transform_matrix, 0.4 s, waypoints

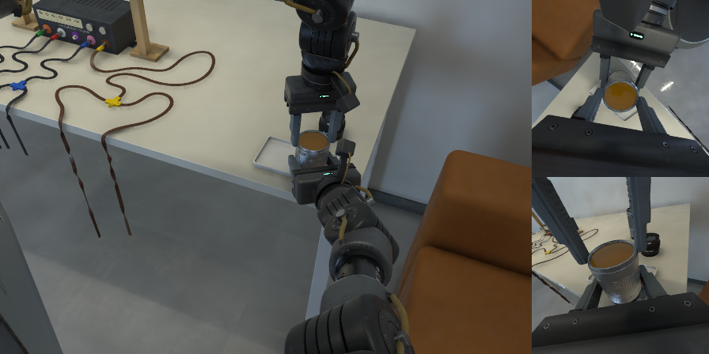R 626 254 64, 37 88 -29, 92 -39 0, 61. L 626 252 124, 0 0 -100, -92 40 0, 59. Camera 163 -241 686, 42 57 -71, 83 -56 3
right matrix: 0.117 0.920 0.373 0.626 0.271 -0.391 0.880 0.254 0.956 -0.002 -0.295 0.064; gripper: 0.061
left matrix: -0.399 -0.917 -0.003 0.626 -0.917 0.399 0.000 0.252 0.001 0.003 -1.000 0.124; gripper: 0.059

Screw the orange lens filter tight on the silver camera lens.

right matrix: 0.114 0.924 0.364 0.626 0.271 -0.381 0.884 0.253 0.956 -0.003 -0.294 0.065; gripper: 0.055
left matrix: -0.411 -0.911 -0.003 0.625 -0.911 0.411 0.001 0.252 0.000 0.003 -1.000 0.125; gripper: 0.076
